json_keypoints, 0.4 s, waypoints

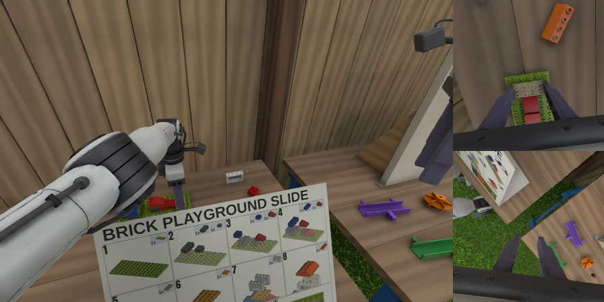R 481 -304 323, 0 0 -100, 91 -41 0, 38. L 636 216 25, 0 0 -100, -93 -38 0, 63. Base. Camera 158 9 551, 83 9 -56, 11 -99 0
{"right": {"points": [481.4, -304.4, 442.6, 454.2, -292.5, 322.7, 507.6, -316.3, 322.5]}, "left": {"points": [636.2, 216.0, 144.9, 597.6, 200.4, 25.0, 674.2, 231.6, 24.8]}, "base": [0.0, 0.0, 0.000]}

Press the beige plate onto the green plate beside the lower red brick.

{"right": {"points": [481.3, -304.3, 443.2, 454.2, -292.4, 323.3, 507.6, -316.1, 323.1]}, "left": {"points": [636.1, 216.2, 144.9, 590.4, 197.6, 25.0, 681.0, 234.4, 24.7]}}
